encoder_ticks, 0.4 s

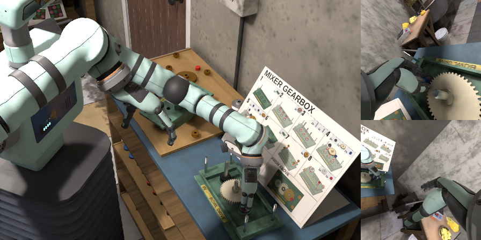R joints 126 70 -77 110 -118 107 -145, 432 -137 1312, 0 0 -100, 100 0 0, 81, tips 13 -10 103, 18 89 104, 3 90 105. L joints 59 24 -34 53 97 -78 -28, 603 102 888, 0 0 -100, -34 94 0, 15, tips 12 -25 104, 20 -52 105, 6 -54 104. Torso joints 295. Base. Camera 711 -659 1848, -28 70 -65, 93 37 0
3484,2841,1177,3301,706,3268,396,81,13,-10,103,18,89,104,3,90,105,2715,2324,1657,2647,3153,1155,1724,15,12,-25,104,20,-52,105,6,-54,104,295,0,0,2048

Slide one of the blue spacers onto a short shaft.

3484,2841,1176,3301,706,3268,396,81,13,-10,103,18,89,104,3,90,105,2715,2324,1657,2646,3153,1154,1724,0,13,-32,102,20,-48,104,6,-50,103,295,0,0,2048
